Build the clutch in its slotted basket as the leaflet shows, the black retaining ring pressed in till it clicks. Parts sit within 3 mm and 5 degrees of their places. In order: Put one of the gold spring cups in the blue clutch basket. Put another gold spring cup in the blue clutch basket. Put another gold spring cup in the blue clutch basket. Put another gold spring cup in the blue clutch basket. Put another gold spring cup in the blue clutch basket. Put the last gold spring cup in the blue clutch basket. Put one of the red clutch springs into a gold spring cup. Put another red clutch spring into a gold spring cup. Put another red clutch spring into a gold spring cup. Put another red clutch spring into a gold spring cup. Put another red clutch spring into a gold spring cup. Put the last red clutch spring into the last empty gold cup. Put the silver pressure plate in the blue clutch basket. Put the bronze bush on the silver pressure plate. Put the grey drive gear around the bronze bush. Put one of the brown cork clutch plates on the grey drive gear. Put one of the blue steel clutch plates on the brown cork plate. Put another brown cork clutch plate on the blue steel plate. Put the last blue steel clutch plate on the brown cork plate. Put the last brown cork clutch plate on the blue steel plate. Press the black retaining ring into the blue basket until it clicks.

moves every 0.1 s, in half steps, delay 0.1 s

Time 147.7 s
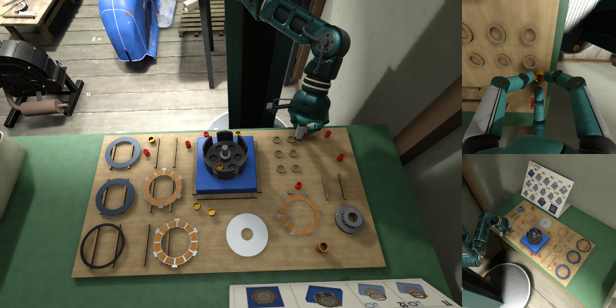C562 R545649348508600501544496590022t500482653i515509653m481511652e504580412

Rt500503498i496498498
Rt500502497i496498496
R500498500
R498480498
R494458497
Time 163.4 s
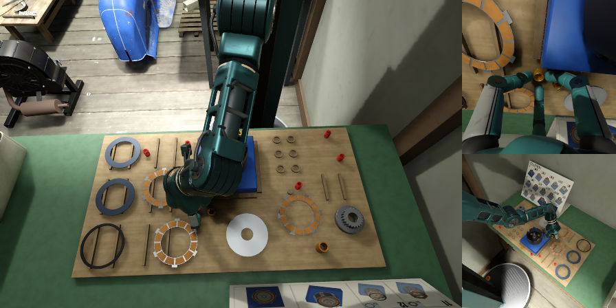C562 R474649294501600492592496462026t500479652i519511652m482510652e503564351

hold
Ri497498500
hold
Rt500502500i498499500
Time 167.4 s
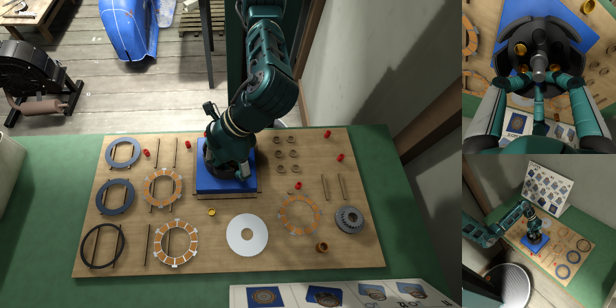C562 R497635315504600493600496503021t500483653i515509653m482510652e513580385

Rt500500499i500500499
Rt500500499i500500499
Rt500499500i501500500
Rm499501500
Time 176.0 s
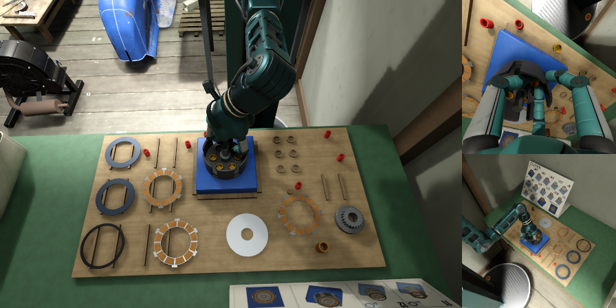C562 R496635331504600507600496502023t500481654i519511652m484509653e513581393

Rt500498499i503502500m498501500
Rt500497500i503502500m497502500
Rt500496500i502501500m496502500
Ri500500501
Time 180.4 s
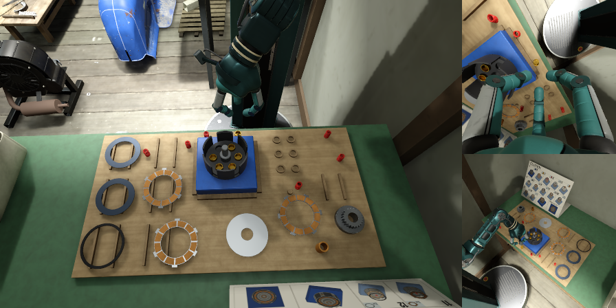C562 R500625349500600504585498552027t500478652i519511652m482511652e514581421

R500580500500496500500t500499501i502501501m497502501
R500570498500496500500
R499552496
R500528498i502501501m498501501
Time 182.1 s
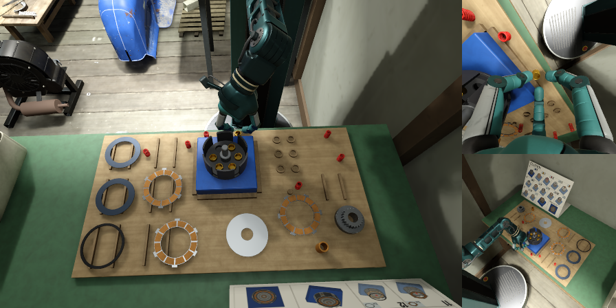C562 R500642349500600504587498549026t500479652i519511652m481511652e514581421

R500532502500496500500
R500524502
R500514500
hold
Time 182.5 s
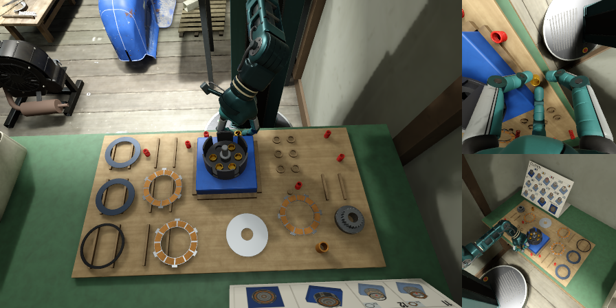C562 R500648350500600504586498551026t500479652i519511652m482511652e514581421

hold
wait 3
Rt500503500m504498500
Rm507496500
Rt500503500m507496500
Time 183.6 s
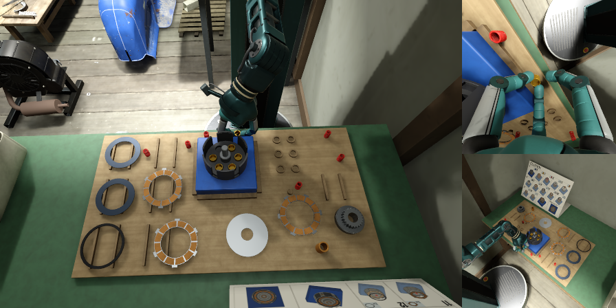C562 R500649349500600504586498551022t500481653i519511652m485508653e514581421

Rt500506498
Rm500500497
Rt500502499m503498498
hold
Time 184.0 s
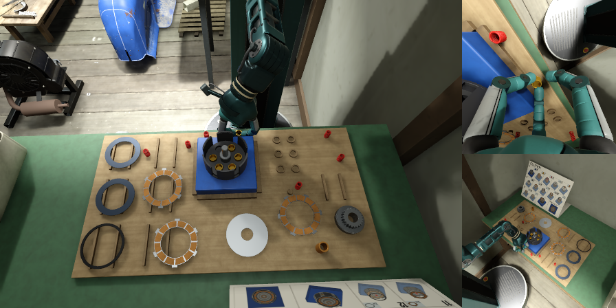C562 R500649349500600504586498551021t500485652i519511652m482510651e514581421

hold
hold
hold
R500476498500498500500
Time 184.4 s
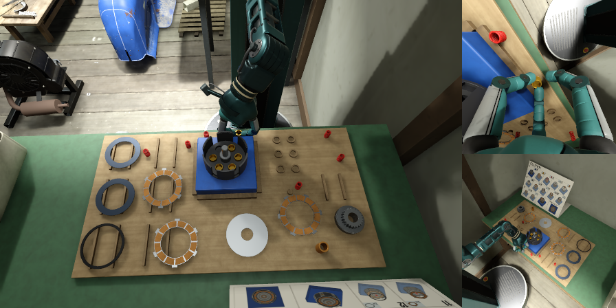C562 R500649349500600504586498551021t500484652i519511652m483510651e514581421

R497448497500494500500
R495422495500482500500
R492410490500472500500
R485408479500464500500
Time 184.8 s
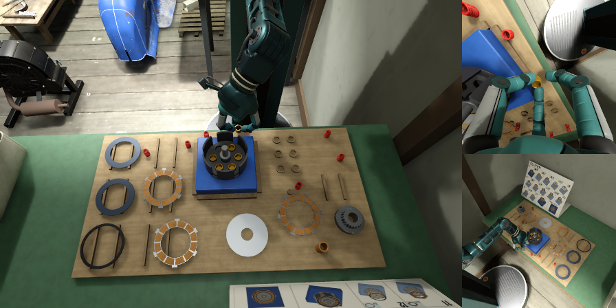C562 R499640349500600504583498555021t500484652i519511652m483510651e514581422

R476416466500460500500
R465432450500460502500
R456452438500460502500
R456490436500464500500
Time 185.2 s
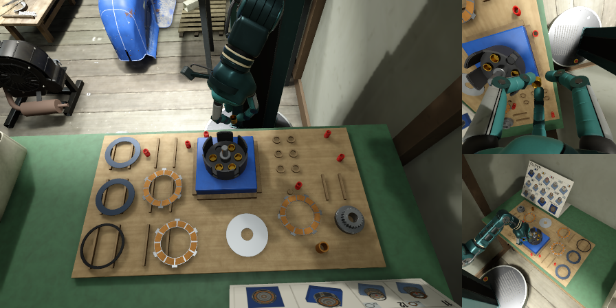C562 R495622342499600503565498576021t500484652i519511652m483510651e515581417

R459526443500470500500
R474544465500484500500
R489544486500494500500
R498528498
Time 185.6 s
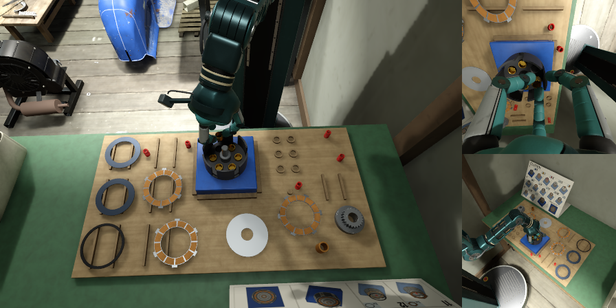C562 R487625331498600504549498587021t500484652i519511652m483510651e513581407

hold
hold
hold
R499512496
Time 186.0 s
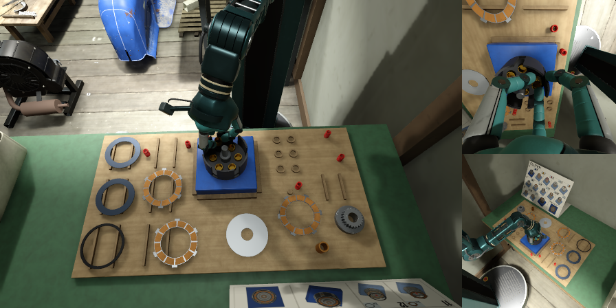C562 R486628331498600504548498588021t500484652i519511652m483510651e513581407

R499522494
R501526494
R501524496
R500520498t500496501m503498503
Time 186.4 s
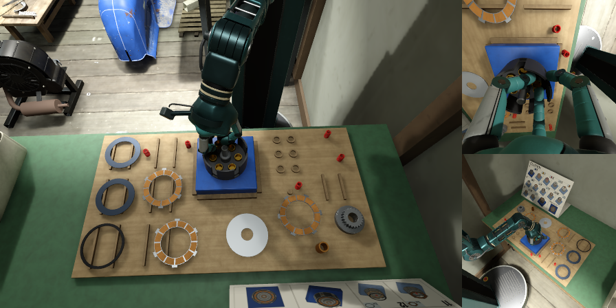C562 R486632330498600504548498588022t500484652i520511653m483510651e513581407

R500516500t500494502m506497503
Rt500493502m509495502
hold
Rm506496498
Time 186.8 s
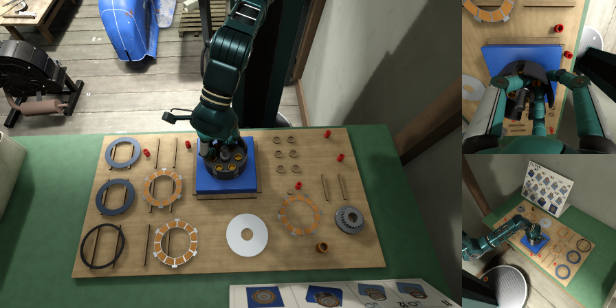C562 R486635330498600503548498588022t500482652i520512653m485509655e513581407

Rt500497501m504498495
Rt500499501m496502497
Rt500500501m490506498
R500500498t500501501m489506498
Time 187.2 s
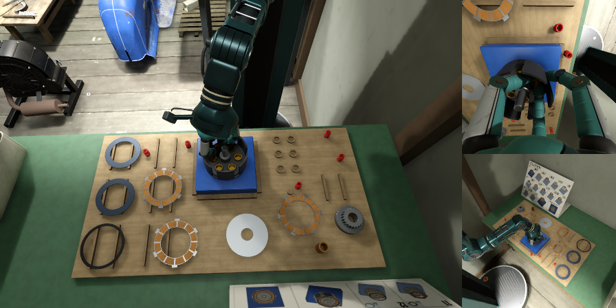C562 R486635330498600503548498588022t500481653i519511652m486508653e513581407

Rt500501501m494504498
R500500500t500501500m502499500
Rm507496502
Rt500500499m512493501
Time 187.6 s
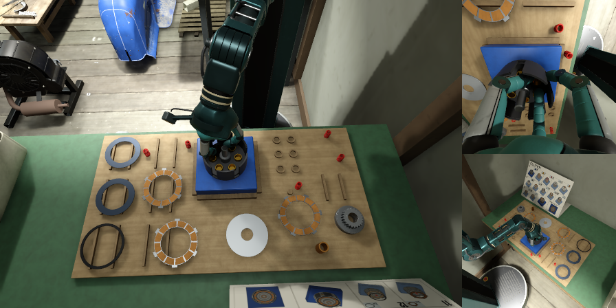C562 R486635330498600503548498588026t500483653i519511652m479512650e513581407

Rm507496502
Rm501499500
R500494500m499501500
R502486502m498501499
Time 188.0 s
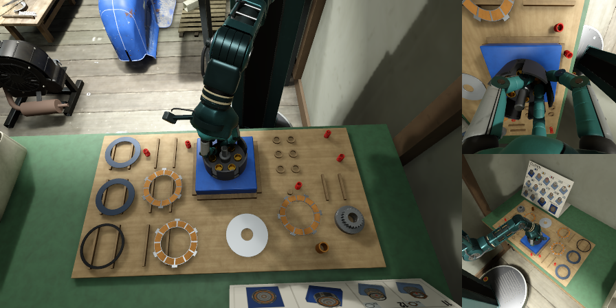C562 R487635330498600503548498588020t500483652i519511652m486508654e513581407

R502472502t500498500i502501500m497502499
R502460502t500494500i504502500m495503500
R500458500i503502500m495503500
R500464500i501500500
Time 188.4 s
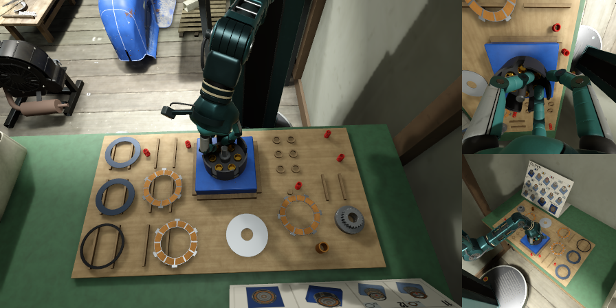C562 R487629330498600503548498588025t500481652i521512652m484509652e513581407

R500478500i498499500
hold
hold
R499498504m501500500
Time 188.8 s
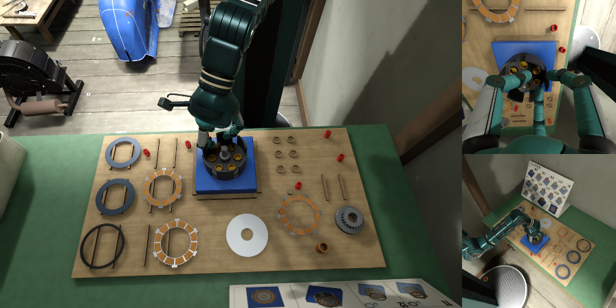C562 R487624330498600503548498588030t500477652i521512652m480512653e513581406

R488492523500508500500t500502499i497498499m503498499
R477488546500516500500t500509497i489494495m512493495
R470496560500526500500t500504499i495497498m505497498
R468510562500534500500t500509496i488493494m512493494
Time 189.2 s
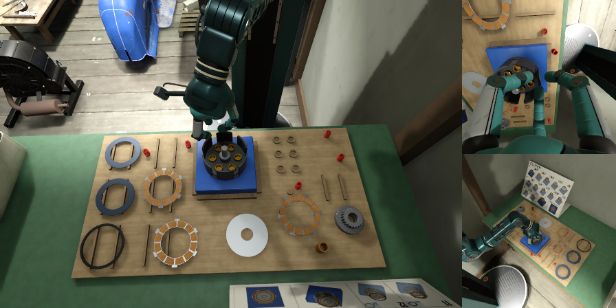C562 R484623336498600503554498584018t500482651i515509650m486508650e513581409

R470530553500538500500t500496502i505503503m494504503
R478546541500540502500t500495502
R485562528500538502500
R489570517500534502500
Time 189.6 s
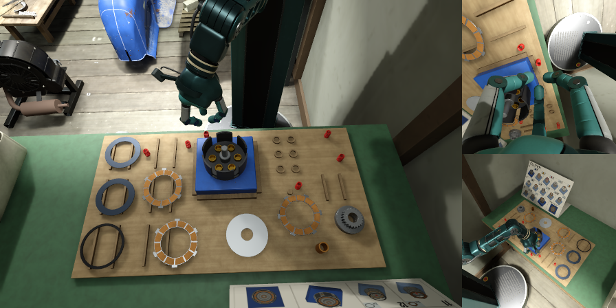C562 R479628346499600503573498568018t500481651i515508651m485508651e516581416

R494564509500522500500
R499550504500510500500
R500526502
R500510500
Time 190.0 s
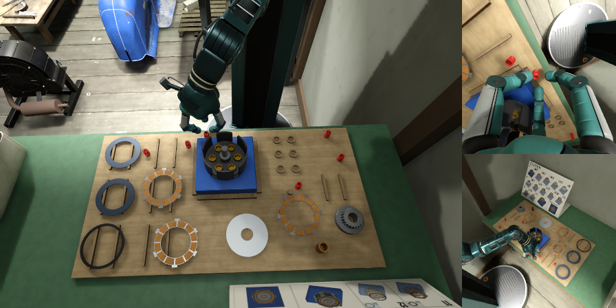C562 R478642349500600504584498555026t500478652i518510652m482511653e516581418

hold
hold
R500510500506504501500
R500520498511506502500
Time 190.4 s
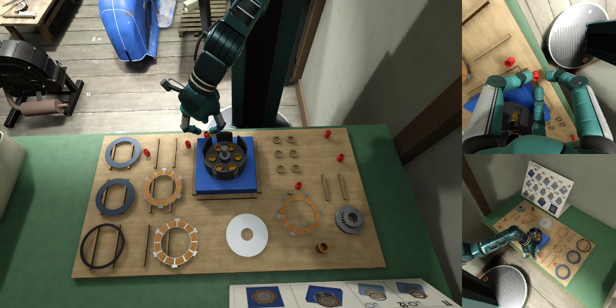C562 R478643349500600504584498555026t500478652i518510652m482511653e516581418

R500522498
R502518500
R500510500
hold
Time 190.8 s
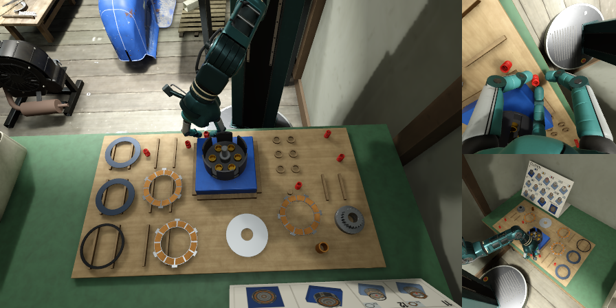C562 R478647348499600509585496553026t500478652i518510652m482511653e515581415

R500500500500500500500
hold
Rt500506500m505497500
hold
hold
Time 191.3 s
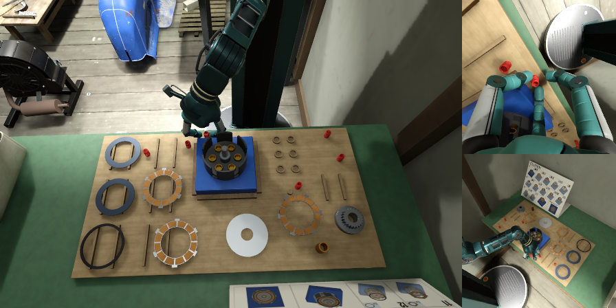C562 R478647348499600509585496553025t500479652i518510652m482510653e515581415

Rm502499500
hold
Rt500501500m502499499
Rt500502500
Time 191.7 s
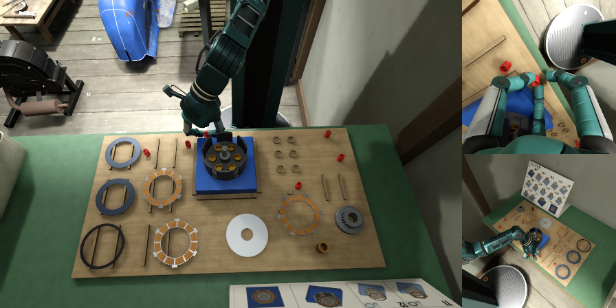C562 R478647348499600509585496553020t500484653i518510652m485508653e515581415

Rm503498498
Rt500503500
Rt500503499m503498498
hold
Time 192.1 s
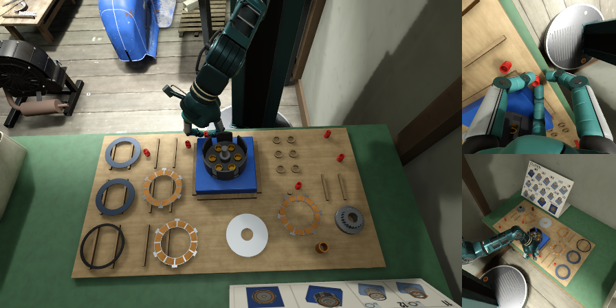C562 R478647348499600509585496553018t500484653i518510652m486508652e515581415

hold
R500476500500498500500
R500448500500494500500
R502424498500484500500
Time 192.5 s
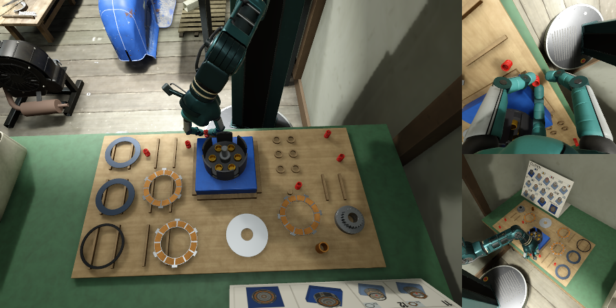C562 R478644348499600508584496554018t500485653i518510652m486508652e515581415

R505412493500474500500
R510410481502466500500
R516416468502462500500
R524430450502460500500
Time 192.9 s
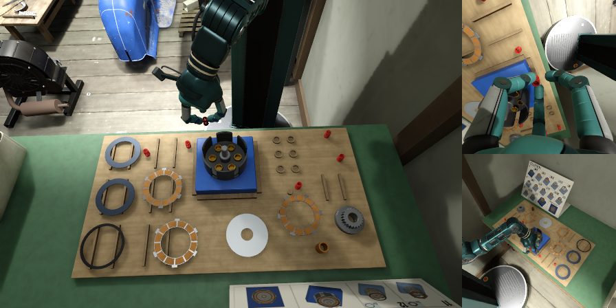C562 R479626346497600508572496569018t500485653i518511652m486508652e515581415

R530448438500462500500
R533488436500466498500
R529526445500474498500
R517546466500486498500
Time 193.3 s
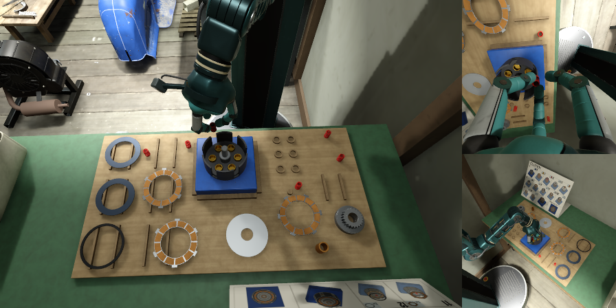C562 R485619334495600508552496585018t500485653i518511652m486508652e512581406

R507544486500494500500
R502526498
hold
hold
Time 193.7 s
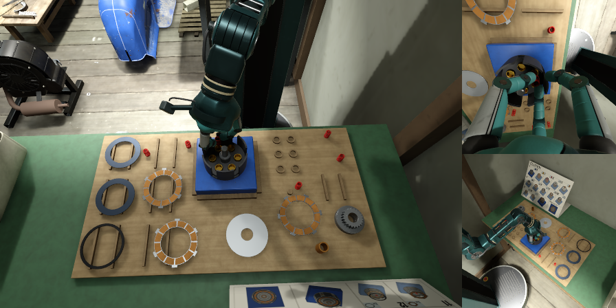C562 R487626331495600508548495588018t500485653i518511652m486508652e512581404

hold
R500508498500506500500
R497518497500510500500
R499524496500508500500
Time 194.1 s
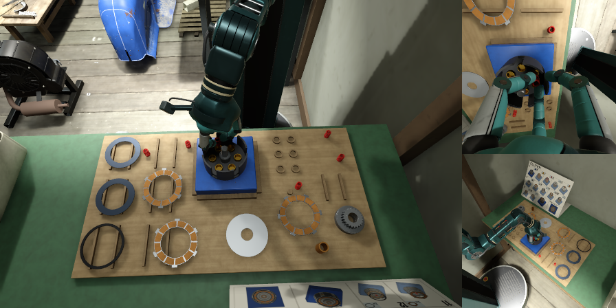C562 R486627330495600508550496586018t500485653i518511652m486508652e512581404

R500524498500504500500
R500520500
R500514500
R500508500
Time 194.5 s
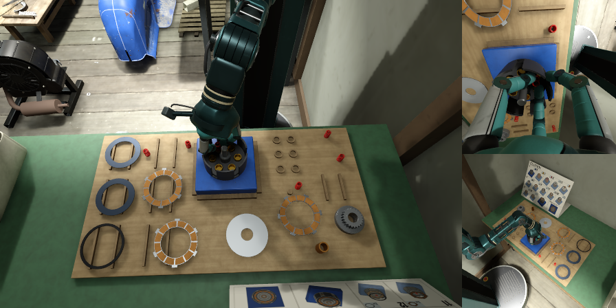C562 R486632330495600508553495585018t500485653i518511652m486508652e512581404

hold
hold
hold
Rt500499500m500500501
Rt500501500m501500500
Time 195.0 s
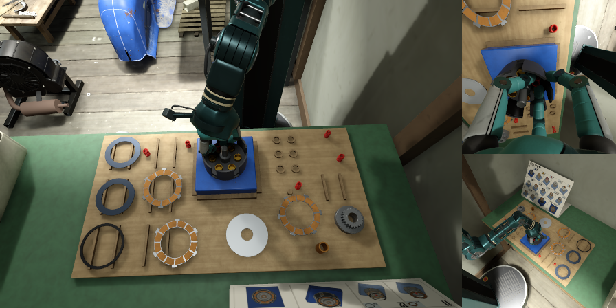C562 R486632330495600508553496585018t500485653i518511652m486508652e512581404

Rt500499500i501501500m499500500
Rt500499500i502501500m499501499
Rt500497500i503502500m498501499
Rt500497500i503502500m497502500
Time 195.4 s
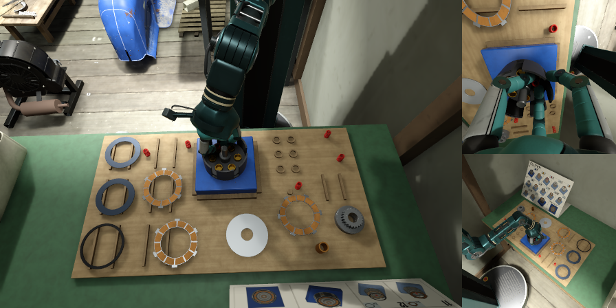C562 R486632330495600508553496585021t500483653i519511652m485509652e512581404

Rt500494499i503502500m496502500
Ri501501500m496502500
Ri499499500
Ri498499500
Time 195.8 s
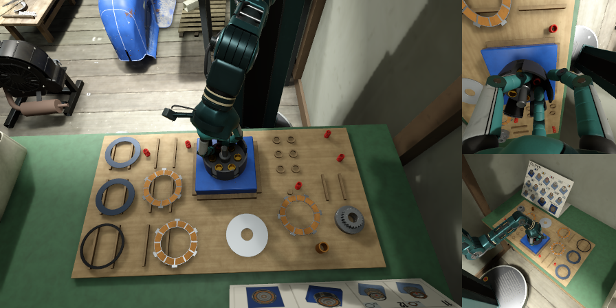C562 R486632330495600508553496585030t500477652i522513652m481511652e512581404

hold
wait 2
R500496500
R500480500
R500456500500502500500
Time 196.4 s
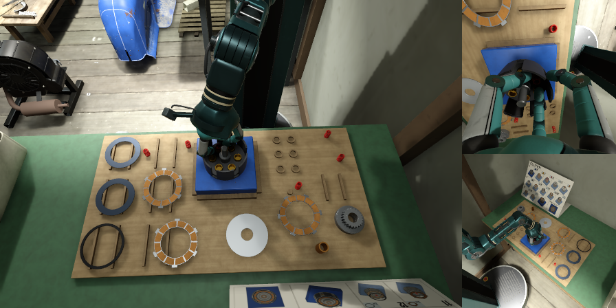C562 R486632330495600508553496585030t500477652i520512652m480511652e512581404

R485444499498510498500
R459446500495520497500
R431470502495530495500
R411506505494534493500
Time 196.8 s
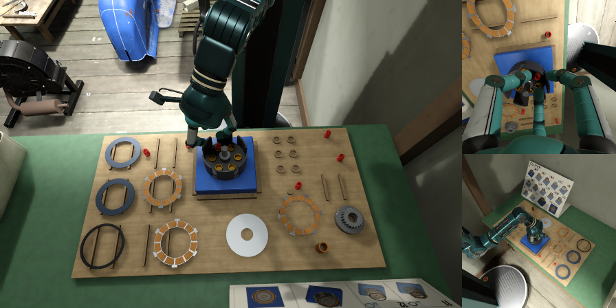C562 R481621330498600506561497579030t500477652i520512652m480512652e511581402

R403532504494536493500
R402540502492538493500
R402540502493538495500
R400542503493536495500
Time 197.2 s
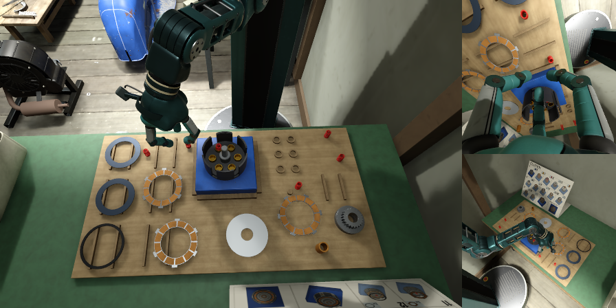C562 R461627331504600501579496561030t500477652i520512652m480512652e507580398

R405546504493530495500
R415550504493524497500
R435548502496514499500
R459544500498506500500
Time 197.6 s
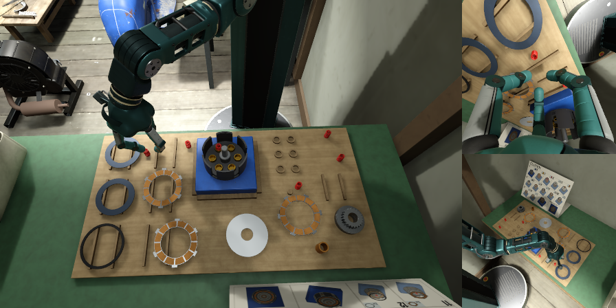C562 R443637332508600495590495544030t500477652i520512652m480511652e498578393

R480532500500502502500
hold
hold
hold
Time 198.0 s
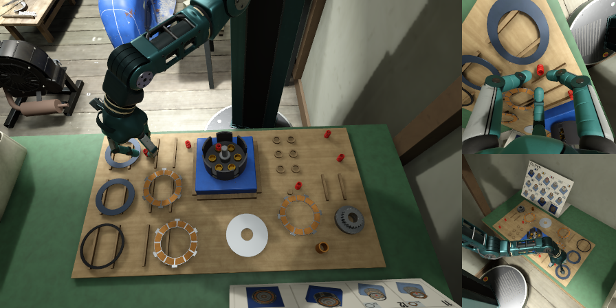C562 R439642332507600495590495542030t500477652i520512652m480511652e495576390

hold
R502512502t500502499i497498499m502499499
R503522503t500511495i485492493m514492493
R503524503t500503499i496498498m503498499
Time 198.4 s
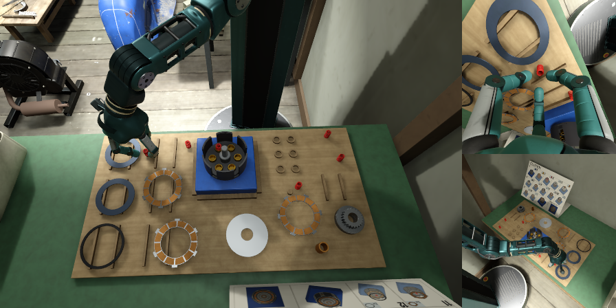C562 R439644332507600495590495542028t500478652i519511652m481511652e495577391

R500518502t500511495i486492492m514492493
Rt500495503i507504504m493504504
R500504500t500495503
R500502500t500493504i510506505
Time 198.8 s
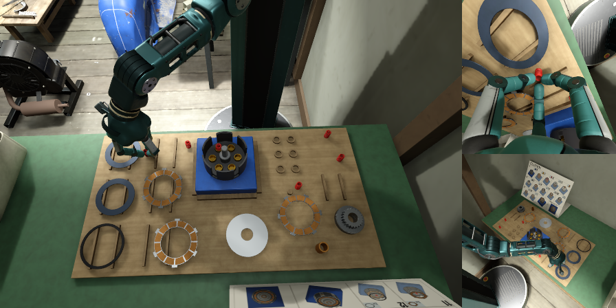C562 R439647332507600495590496542014t500483650i513507649m488507649e495577391

Ri505503502
Rt500505500i496498500
hold
hold
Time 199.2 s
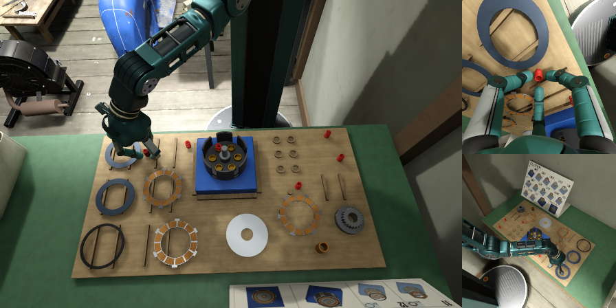C562 R439647332507600495590496542024t500480653i518510653m481511652e495577391

hold
hold
Rt500501500i498499500
Rt500502500i497498500
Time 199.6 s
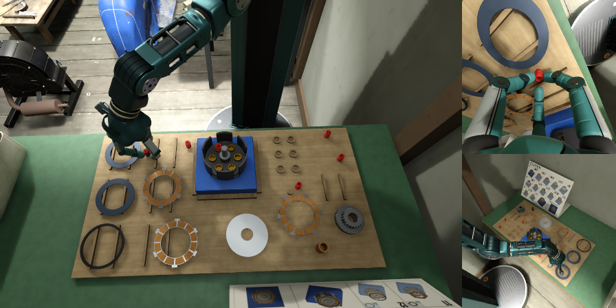C562 R439647332507600495590496542020t500483652i515508652m481511652e495577391

Rt500503500
Ri497498500
Rt500503499
Ri497498499
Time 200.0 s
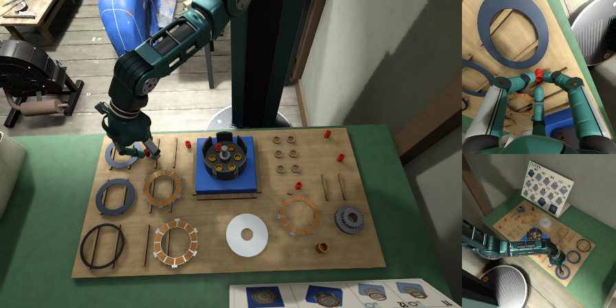C562 R439647332507600495590496542019t500484653i514508653m481511652e495577391

Rt500503498i497498498
Rt500502497i498499496
R500498500
R504478499
